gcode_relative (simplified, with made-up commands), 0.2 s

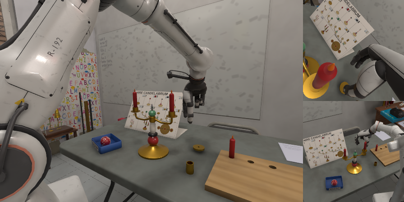R 696 181 176, -1 -1 -100, 68 73 -1, 75, tips 21 18 177, 34 115 178, 9 114 178, -14 57 93, -30 56 84. Base. Camera 127 -311 378, 57 81 -16, 81 -58 -3

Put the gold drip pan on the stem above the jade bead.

G91 G1 X15.5 Y-19.9 Z-36.4 A0.3 B-0.1 C0.1 S74.4
